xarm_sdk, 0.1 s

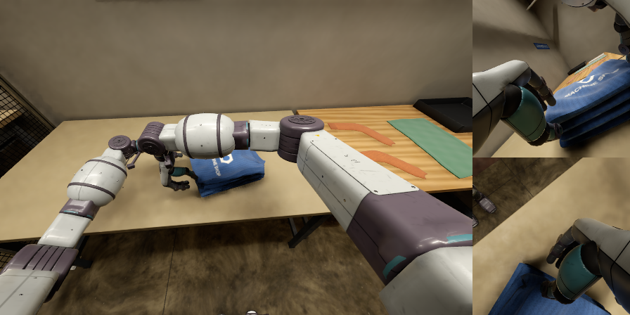R 577 162 93, 18 -62 -77, -21 74 -64, 37, tips 21 29 153, 29 86 154, 6 87 154. L 755 215 104, 19 -65 -74, -20 71 -67, 36, tips 21 -30 153, 30 -86 154, 6 -86 154. Base. Head -5 48. Camera 177 -7 673, 67 -6 -74, -9 -100 0
right.set_servo_cartesian([576.6, 161.9, 93.3, -140.2, 0.0, -164.1])
right.set_gripper_position(262)
right.move_thumb(21.3, 29.2, 152.9)
right.move_index(29.5, 86.0, 154.3)
right.move_middle(5.6, 86.5, 154.4)
left.set_servo_cartesian([755.4, 214.7, 103.7, -137.7, 0.3, -164.2])
left.set_gripper_position(258)
left.move_thumb(21.2, -29.7, 153.2)
left.move_index(29.8, -86.4, 154.4)
left.move_middle(5.8, -86.1, 154.4)
base.move(0.0, 0.0, 0.0)
head.move(-5.0, 48.0)

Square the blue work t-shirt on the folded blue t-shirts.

right.set_servo_cartesian([572.6, 173.3, 96.3, -140.2, 0.0, -164.0])
right.set_gripper_position(261)
right.move_thumb(21.1, 28.7, 153.1)
right.move_index(29.5, 86.7, 154.9)
right.move_middle(5.6, 87.1, 154.1)
left.set_servo_cartesian([752.3, 226.0, 106.7, -137.8, 0.2, -164.3])
left.set_gripper_position(262)
left.move_thumb(21.1, -29.8, 153.2)
left.move_index(29.7, -86.8, 155.0)
left.move_middle(6.0, -86.4, 155.0)
base.move(0.0, 0.1, 0.0)
